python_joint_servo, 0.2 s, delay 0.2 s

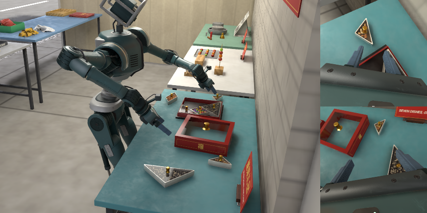R joints 35 113 -63 117 -40 21 -56, 388 -439 207, 63 33 -70, 47 -88 1, 110. L joints 48 47 -61 102 -157 92 92, 533 333 106, 45 46 -77, 72 -69 1, 52. Torso joints 457. Base. Camera 658 -1761 903, -20 89 -41, 97 23 3
right.servo_j([0.616, 1.975, -1.099, 2.048, -0.703, 0.366, -0.978])
right.gripper.move(0.110)
left.servo_j([0.832, 0.826, -1.064, 1.777, -2.748, 1.611, 1.604])
left.gripper.move(0.052)
torso.move(0.457)
base.move(0.000, 0.000, 0.000)

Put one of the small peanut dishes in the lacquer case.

right.servo_j([0.616, 1.973, -1.102, 2.048, -0.704, 0.363, -0.980])
left.servo_j([0.946, 0.799, -1.137, 1.513, -2.645, 1.613, 1.742])
torso.move(0.458)
